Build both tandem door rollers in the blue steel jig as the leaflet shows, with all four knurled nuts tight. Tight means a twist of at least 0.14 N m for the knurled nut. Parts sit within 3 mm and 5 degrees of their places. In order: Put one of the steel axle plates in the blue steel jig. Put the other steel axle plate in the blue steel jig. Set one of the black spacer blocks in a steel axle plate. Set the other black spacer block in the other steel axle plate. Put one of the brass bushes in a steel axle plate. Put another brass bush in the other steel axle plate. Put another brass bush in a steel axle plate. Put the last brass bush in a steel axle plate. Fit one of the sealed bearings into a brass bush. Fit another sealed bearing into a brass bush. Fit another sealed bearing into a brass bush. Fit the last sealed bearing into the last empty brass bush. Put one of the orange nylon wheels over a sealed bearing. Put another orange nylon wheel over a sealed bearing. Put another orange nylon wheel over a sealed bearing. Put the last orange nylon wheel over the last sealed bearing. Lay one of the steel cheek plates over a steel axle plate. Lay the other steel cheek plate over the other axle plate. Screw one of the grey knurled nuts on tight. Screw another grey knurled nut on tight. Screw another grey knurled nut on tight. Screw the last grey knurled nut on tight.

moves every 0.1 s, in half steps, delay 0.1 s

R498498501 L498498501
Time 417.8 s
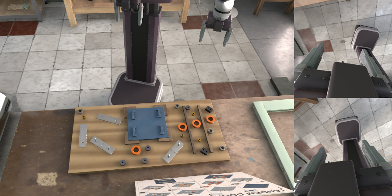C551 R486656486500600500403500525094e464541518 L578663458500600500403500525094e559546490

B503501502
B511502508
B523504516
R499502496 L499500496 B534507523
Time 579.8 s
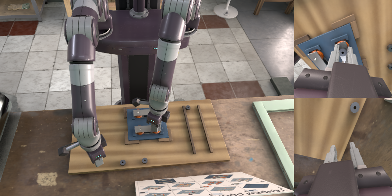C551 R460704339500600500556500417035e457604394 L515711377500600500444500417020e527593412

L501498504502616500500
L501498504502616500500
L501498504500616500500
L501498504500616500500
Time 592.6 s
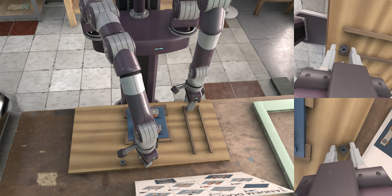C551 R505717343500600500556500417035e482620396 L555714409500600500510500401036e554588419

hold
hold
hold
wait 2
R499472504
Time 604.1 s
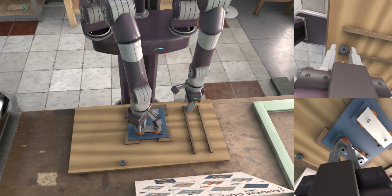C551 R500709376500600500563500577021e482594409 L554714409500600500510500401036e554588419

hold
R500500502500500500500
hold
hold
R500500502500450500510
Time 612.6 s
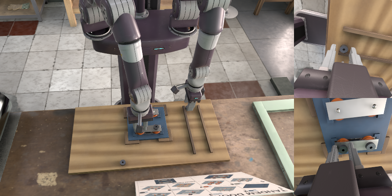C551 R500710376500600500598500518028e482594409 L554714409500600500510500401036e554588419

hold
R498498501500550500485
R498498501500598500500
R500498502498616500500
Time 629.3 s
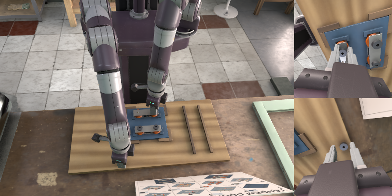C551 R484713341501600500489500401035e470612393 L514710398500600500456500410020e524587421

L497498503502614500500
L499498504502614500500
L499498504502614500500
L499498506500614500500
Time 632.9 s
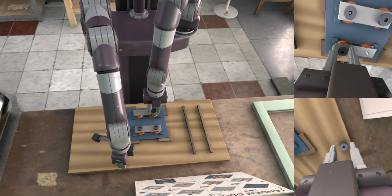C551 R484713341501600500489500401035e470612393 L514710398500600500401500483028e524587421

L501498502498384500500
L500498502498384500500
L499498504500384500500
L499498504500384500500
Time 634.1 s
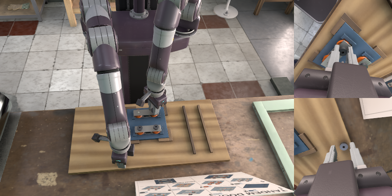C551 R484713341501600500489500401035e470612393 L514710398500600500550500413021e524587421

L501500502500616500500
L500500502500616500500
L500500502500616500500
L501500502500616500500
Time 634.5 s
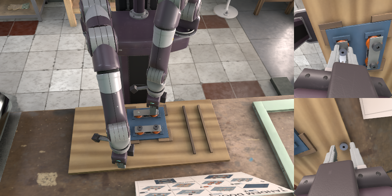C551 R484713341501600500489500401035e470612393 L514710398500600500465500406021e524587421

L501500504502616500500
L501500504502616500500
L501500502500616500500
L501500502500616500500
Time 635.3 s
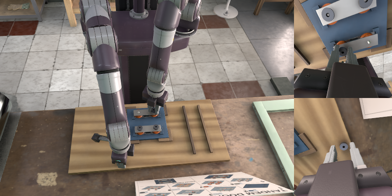C551 R484713341501600500489500401035e470612393 L514710398500600500414500551021e524587421

L501500502500616500500
L501500502500616500500
L501500502500616500500
L501500502500616500500
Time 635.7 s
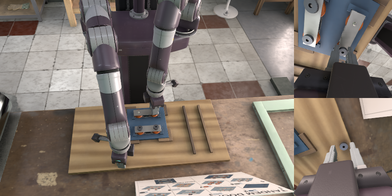C551 R484713341501600500489500401035e470612393 L514710398500600500484500599021e524587421

L501500502500616500500
L501500502500616500500
L501500502500616500500
L501500502500616500500
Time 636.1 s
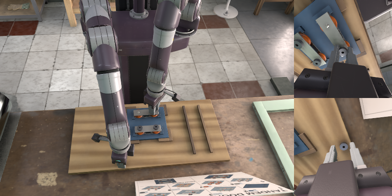C551 R484713341501600500489500401035e470612393 L514710399500600500566500575021e524587421

L500500502500616500500
L500500500500608500500
L500500500500568500500
hold
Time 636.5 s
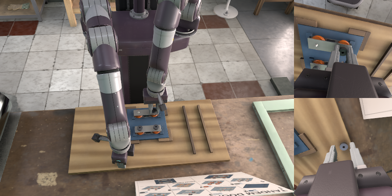C551 R484713341501600500489500401035e470612393 L514710399500600500600500500021e524587421

hold
L500500502500500500500
hold
hold
L500500502498450500510
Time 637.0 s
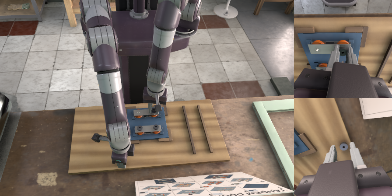C551 R484713341501600500489500401035e470612393 L514710399500600500599500489021e524587421

L500500502498402500507
L500500500500384500500
L500498500500384500500
L500498502500384500500
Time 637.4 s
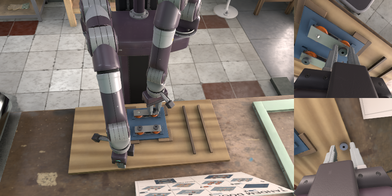C551 R484713341501600500489500401035e470612393 L514711398500600500584500555028e524588421

L500498502500384500500
L501498502500384500500
L501498502500384500500
L500500502500384500500
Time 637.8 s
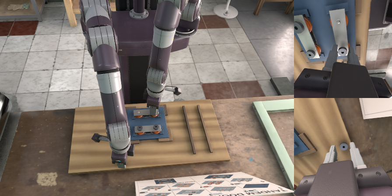C551 R484713341501600500489500401035e470612393 L514710399500600500512500599028e524588421

L500500502500384500500
L500498502500384500500
L501498502500384500500
L501498502500384500500
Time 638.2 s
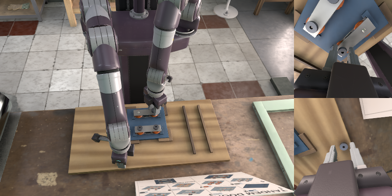C551 R484713341501600500489500401035e470612393 L514710399500600500431500573028e524588421

L500498502500384500500
L500498500500384500500
L500500502500384500500
L500498502500384500500
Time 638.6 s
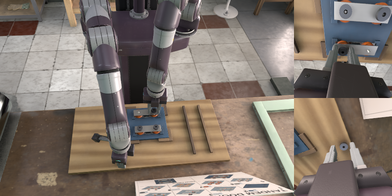C551 R484713341501600500489500401035e470612393 L514710398500600500400500494028e524588421

L500498502498384500500
L500498502498384500500
L501498502500384500500
L501498502500384500500
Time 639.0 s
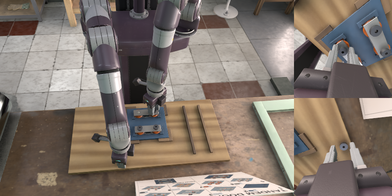C551 R484713341501600500489500401035e470612393 L514710399500600500441500419028e523588421

L500500502500384500500
L500500502500386500500
L500498502498386500500
L500498502498384500500
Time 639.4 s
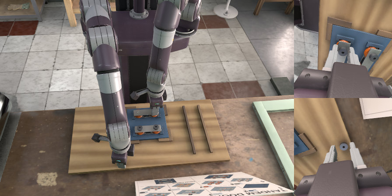C551 R484713341501600500489500401035e470612393 L514711398500600500524500403028e524588421

L501498502500400500486
L501498502500480500500
L500500500500568500500
L500500502500610500500
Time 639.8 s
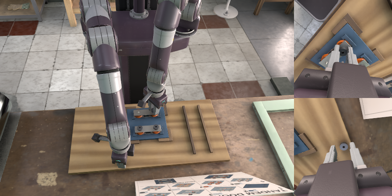C551 R484713341501600500489500401035e470612393 L514710399500600500558500419020e524588421

L500500502500616500500
L500500502500616500492
L500500502500616502500
L500500502500616502500
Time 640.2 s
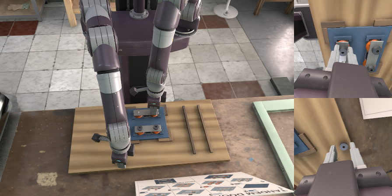C551 R484713341501600500489500401035e470612393 L514710398501600500476500403020e523588421

L501500502500616500500
L501500502500616500500
L501500502500616500500
L501500502500616500500
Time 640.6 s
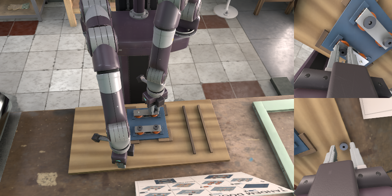C551 R484713341501600500489500401035e470612393 L514711398500600500410500457020e524588421

L501500502500616500500
L501500502500616500500
L500500502500616500500
L500500502500616500500
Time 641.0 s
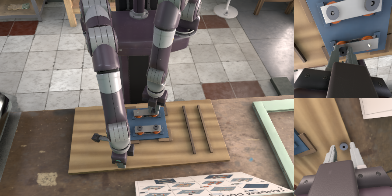C551 R484713341501600500489500401035e470612393 L514711398500600500409500541020e524588421

L500500502500616500500
L501500502500616500500
L501500502500616500500
L501500502500616500500
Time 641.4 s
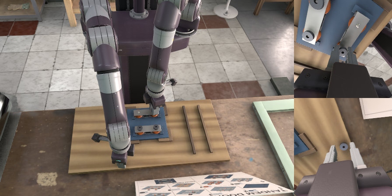C551 R484713341501600500489500401035e470612393 L514711398500600500473500596020e524588421

L501500502500616500500
L500500502500616500500
L500500502500616500500
L500500502500616500500
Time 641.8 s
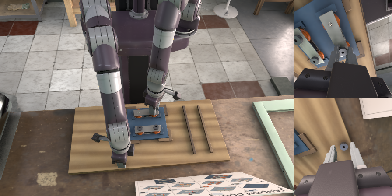C551 R484713341501600500489500401035e470612393 L514711398500600500557500582020e524588421

L500500502500616500500
L500500502500616500500
L500500502500600500510
L500500502500520500508
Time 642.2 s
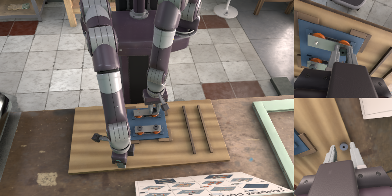C551 R484713341501600500489500401035e470612393 L514711399500600500599500510023e524588421

L500498500498432500500
L500498500498392500500
L501498502500384500500
L501498502500384500500
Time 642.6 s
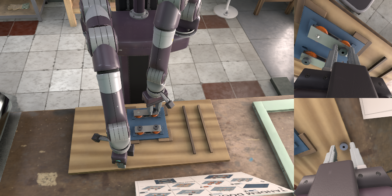C551 R484713341501600500489500401035e470612393 L514711398500600500584500554028e523588421

L500498502500384500500
L500500502500384500500
L500500502500384500500
L500498502500384500500
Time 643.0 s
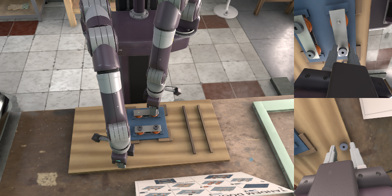C551 R484713341501600500489500401035e470612393 L514711398500600500512500599028e524588421

L501498502500384500500
L501498502500384500500
L500498502500384500500
L500498502500384500500
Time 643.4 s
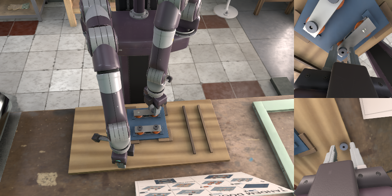C551 R484713341501600500489500401035e470612393 L514711399500600500431500573028e524588421

L500500502500384500500
L500500502500384500500
L501498502500384500500
L501498502498384500500
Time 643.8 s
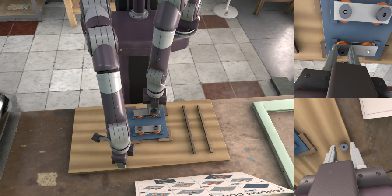C551 R484713341501600500489500401035e470612393 L514711398500600500400500494028e523588421

L500498502498384500500
L500498502500384500500
L500498502500384502500
L500500502498384501500
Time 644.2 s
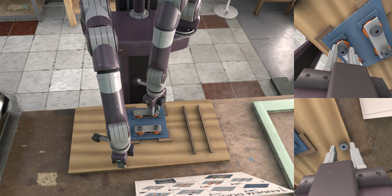C551 R484713341501600500489500401035e470612393 L514711399500600500441500419028e523588421

L501498502500384500500
L501498502500384500500
L500498500500384500500
L500498502500384500500
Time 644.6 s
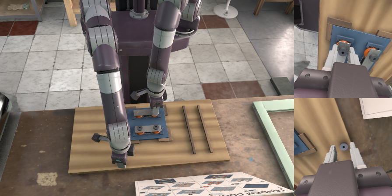C551 R484713341501600500489500401035e470612393 L514711399500600500524500403028e524588421

L500498502498392500500
L500498502498434500500
L500498502500478500500
hold
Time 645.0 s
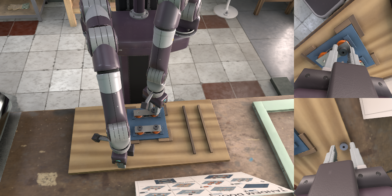C551 R484713341501600500489500401035e470612393 L514711399500600500576500435028e524588421

L502500500500500500500
L501500502500508500485
L500498502500548500500
L500496502500592500500
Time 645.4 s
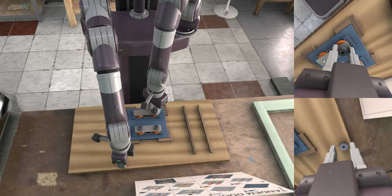C551 R484713341501600500489500401035e470612393 L514711399500600500572500431021e524588421

L500496500500612500500
L501498502500616500500
L501498502500616500492
L501498502500616500500
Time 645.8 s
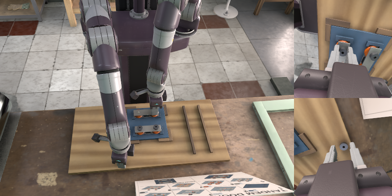C551 R484713341501600500489500401035e470612393 L514711398500600500497500400021e524588421

L500498502500616500500
L500498502500616500500
L501498502500616500500
L501496502500616500500
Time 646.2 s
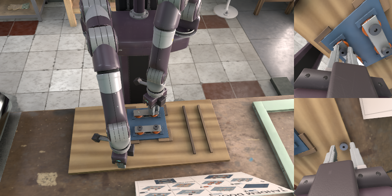C551 R484713341501600500489500401035e470612393 L514711398500600499421500438021e523588421

L500496502502616500500
L501498502502616499500
L501498502500616500500
L501498502500616500500
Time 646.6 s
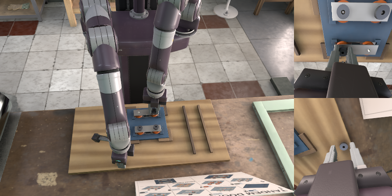C551 R484713341501600500489500401035e470612393 L514711398500600500402500521021e524588421

L501498502500616500500
L501498502500616500500
L501498502500616500500
L501498502500616500500
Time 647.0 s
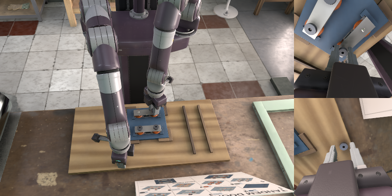C551 R484713341501600500489500401035e470612393 L514711398500600500453500588021e524588421

L501498502500616500500
L501498502500616500500
L501498502500616500500
L501498502500616500500
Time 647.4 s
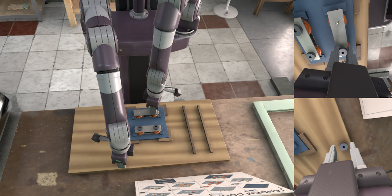C551 R484713341501600500489500401035e470612393 L514711398500600500538500593021e524588421

L502498500500616500500
L502498500500616500500
L502498500498616500500
L502498500498600500510
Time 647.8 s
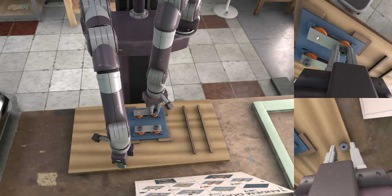C551 R484713341501600500489500401035e470612393 L514711398500600500595500530021e524588420

L501498502500520500507
L501498502500432500500
L500498502500390500500
L500498502500384500500
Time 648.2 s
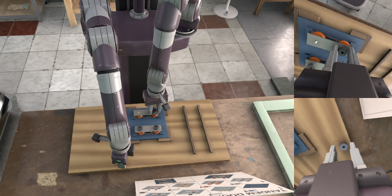C551 R484713341501600500489500401035e470612393 L514711398500600500594500535028e524588421

L500498502498384500500
L500498502498384500500
L500498502500384500500
L501498502500384500500
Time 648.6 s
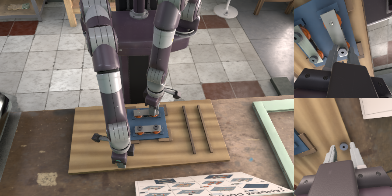C551 R484713341501600500489500401035e470612393 L514711398500600499533501594028e523588421

L501500502500384500500
L500500502500384500500
L500498502500384500500
L501498502500384500500
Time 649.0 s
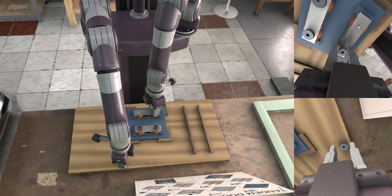C551 R484713341501600500489500401035e470612393 L514711398500600500449501586028e523588421

L501498502500384500500
L500498502500384500500
L500498502500384502500
L500500502498384501500
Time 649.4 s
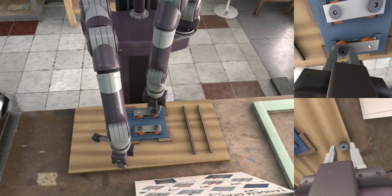C551 R484713341501600500489500401035e470612393 L514711398500600500401500516028e524588421

L500498502498384500500
L500498502500384500500
L500498502500384500500
L501500502500384500500
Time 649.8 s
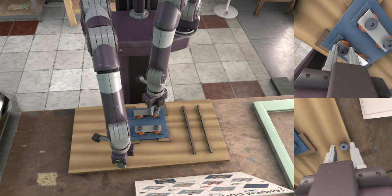C551 R484713341501600500489500401035e470612393 L514711398500600500425500434028e524588421

L501498502500384502500
L500498502498384501500
L500498500498384500500
L500498502500384500500
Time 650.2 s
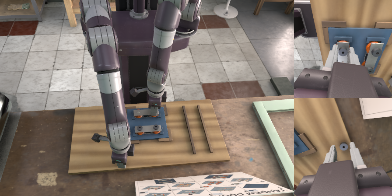C551 R484713341501600500489500401035e470612393 L514711398500600500503500400028e524588421

L500498502500384500500
L501498502500400500486
L501500502500482500500
L500500502500568500500
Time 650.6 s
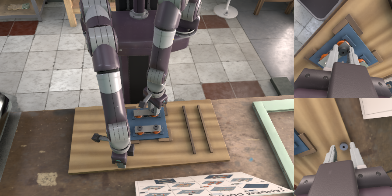C551 R484713341501600500489500401035e470612393 L514711398500600500569500428021e524588421

L500500502500610500500
L500500502500618500500
L500500502500616500492
L500500502500616500500
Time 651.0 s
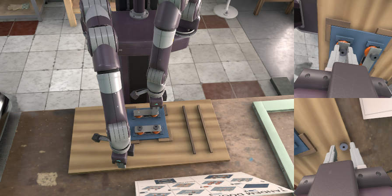C551 R484713341501600500489500401035e470612393 L514711398500600500497500400021e524588421

L500500502500616500500
L500500502500616500500
L501500502500616500500
L501500502500616500500
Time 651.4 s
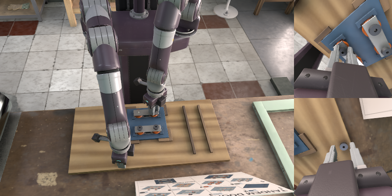C551 R484713341501600500489500401035e470612393 L514711398500600500422500438021e524588421

L501500502500616500500
L501500502500616500500
L501500502500616498500
L501500502500616498500
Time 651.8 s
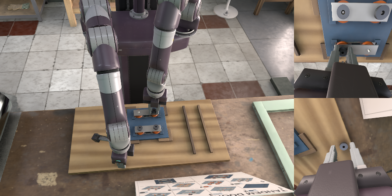C551 R484713341501600500489500401035e470612393 L514711398500600500402500520021e524588421

L501500502500616500500
L501500502500616500500
L501500502500616498500
L501500502500616498500
